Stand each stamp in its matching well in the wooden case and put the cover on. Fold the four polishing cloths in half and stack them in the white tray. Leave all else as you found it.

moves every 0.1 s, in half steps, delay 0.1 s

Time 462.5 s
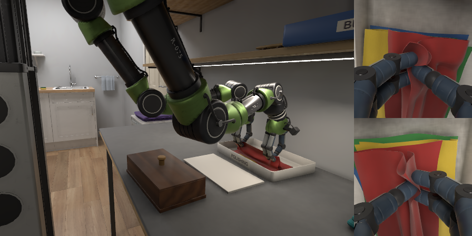C511 R587573440492600496410491458000t500496644i512507645m488506647e511525377 L569573479492600496589509545000t500507644i512496646m488496646e474525453

R507510503 L507512503
R507510503 L507510503
R506508502 L506508502
hold
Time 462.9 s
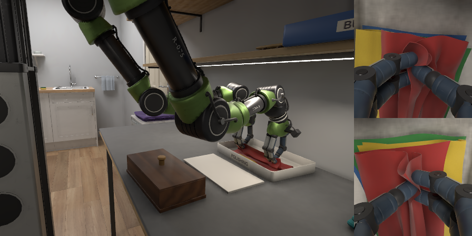C511 R589575441492600496410491458000t500496644i512507645m488506647e513524378 L571575480492600496589509545000t500507644i512496646m488496646e476524453

R502504501 L502502501
hold
hold
hold
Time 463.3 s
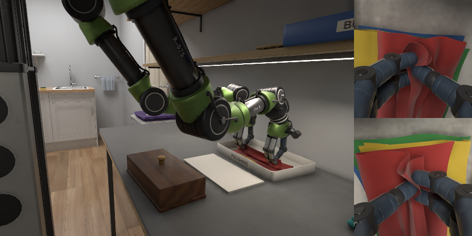C511 R589576441492600496410491458000t500496644i512507645m488506647e513524378 L572576480492600496589509545000t500507644i512496646m488496646e476524453

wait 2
R499492497502500496500 L498492499502500496500
R501484498503500493500 L500484500505502493500
R501470498506500485500 L503472499508502486500
R502458501509500480500 L504460500510502481500
R502448501511502474500 L503450499513504475500
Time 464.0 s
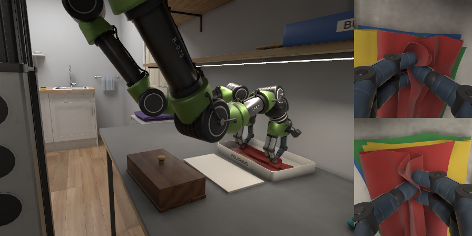C511 R590573441497600498409496458000t500496644i512507645m488506647e511526376 L572573480497600499590504544000t500507644i512496646m488496646e473526452

R502444501512502472500 L502444501514504473500
R500444500514500471500 L500442500514504471500
R496444498514500471500 L496444498515502469500
R493444497513500469500 L492448494515500469500
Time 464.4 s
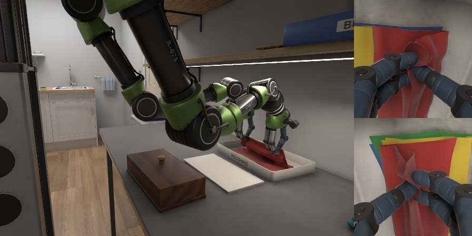C511 R590564442512599505410513459000t500496644i512507646m488506647e505529372 L573564480512599506590486542000t500507644i512496646m488496646e467530450

R489444495514500467500 L488446493515500469500
R483444493514500467500 L486444492513500469500
R482444490515500469500 L482444492513500469500
R481444490515500469500 L480446491513500469500
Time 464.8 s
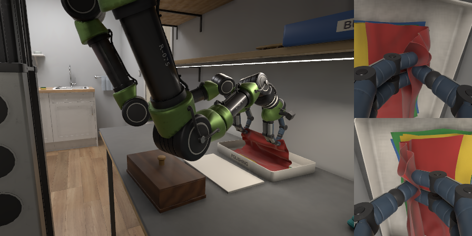C511 R589555441530595513414533461000t500496644i512507646m488506647e498534367 L572555480529595514586468540000t500507644i512496646m488496646e458534448

R478444491514500471500 L476446490514500471500
R474446489512500472500 L474448489514500473500
R472448488510500476500 L472448488512500477500
R469450487509500480500 L471450487509500480500
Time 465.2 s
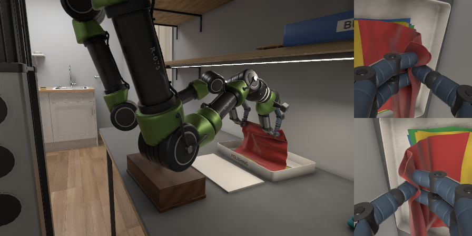C511 R587547440543588520420547463000t500496644i512507646m488506647e493536363 L569548478542588520580453538000t500507644i512496646m488496646e451536446

R467450486508500482500 L469450487508500482500
R467452486508500482500 L467452486508500482500
R465452485508500482500 L467452486510500482500
R465452485508500482500 L466454483510500482500
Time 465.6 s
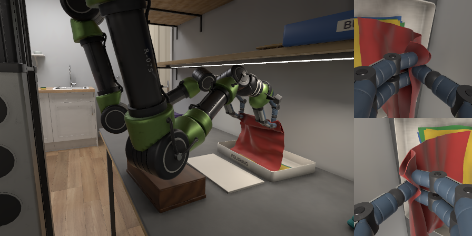C511 R581538438554581524427559466000t500496644i512507646m488506647e486538357 L564539476553581525573441535000t500507644i512496646m488496646e442539443

R463454484508500482500 L466454483510500482500
R464454483506500485500 L463456484506500485500
R463456484505500487500 L463456484505500487500
R463456484505500489500 L463456484505500489500
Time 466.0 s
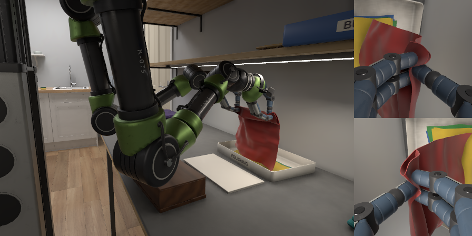C511 R576530435561574528433567469000t500497644i512507646m488506647e482539353 L559531474560574529567433532000t500507644i512496646m488496646e436540442

R461456484504500491500 L461458484504500491500
R460456483504500491500 L461458484504500491500
R460458483506500492500 L461458484504500491500
R465462485503500493500 L465462485
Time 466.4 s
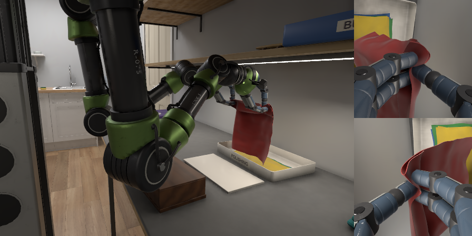C511 R570524433564571529436571470000t500497644i512507646m488506647e479540350 L553525472564571530564429530000t500507644i512496646m488496646e432540441

R471468487503500493500 L469468485503500493500
R479474489 L479476489
R483484493 L483482493503500497500
R489490495501500498500
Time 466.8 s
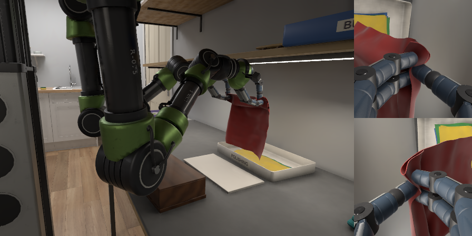C511 R565518431568567531439574472000t500497644i512507646m488506647e477540348 L548519469567567532561426529000t500507644i512496646m488496646e427540441

L494494498
hold
hold
hold
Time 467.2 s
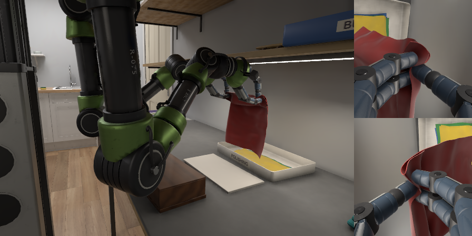C511 R564517431568567531440574472000t500497644i512507646m488506647e477540347 L548518469567567532561426528000t500507644i512496646m488496646e427540441

hold
hold
hold
hold
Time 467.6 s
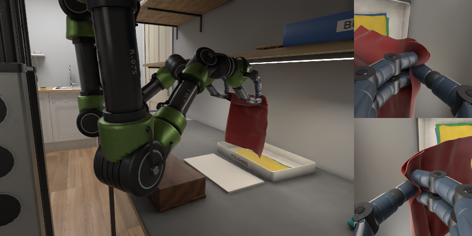C511 R564518430568567531440574472000t500497644i512507646m488506647e477540347 L548518469567567532561426528000t500507644i512496646m488496646e427540441

hold
hold
hold
hold
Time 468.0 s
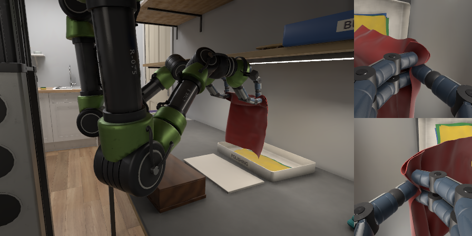C511 R564518430568567531440574472000t500497644i512507646m488506647e477540347 L548518469567567532561426528000t500507644i512496646m488496646e427540441

hold
hold
hold
hold
hold
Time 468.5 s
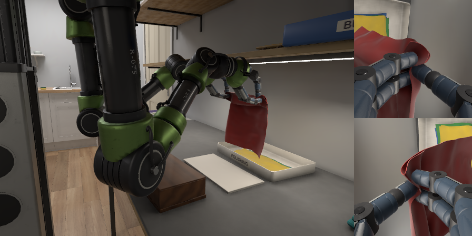C511 R564518430568567531440574472000t500497644i512507646m488506647e477540347 L548518469567567532561426528000t500507644i512496646m488496646e427540441

hold
hold
B500503500
B500511500
B500523500
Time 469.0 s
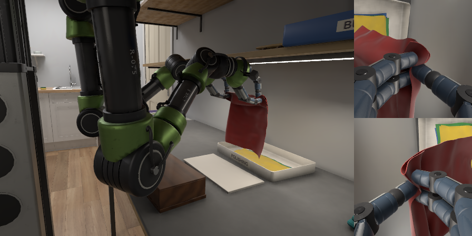C511 R564518431568567531439574472000t500497644i512507646m488506647e476540349 L547518469567567532561426528000t500507644i512496646m488496646e426540442

B500534500
B499544500
B499553500
B499561499
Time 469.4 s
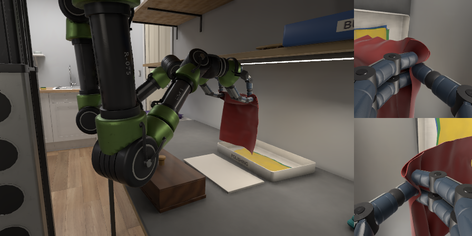C511 R559518441568567531439574472000t500497644i512507646m488506647e471540359 L542518480567567532561426528000t500507644i512496646m488496646e421540452

B500565499
B500568499
B500569500
B499569500
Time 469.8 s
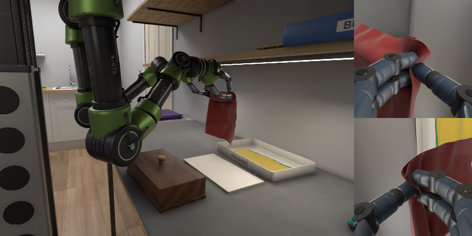C511 R545518468568567531439574472000t500497644i512507646m488506647e456540388 L529518507567567532561426528000t500507644i512496646m488496646e406540482

B499566500
B499562500
B499555500
B500546499
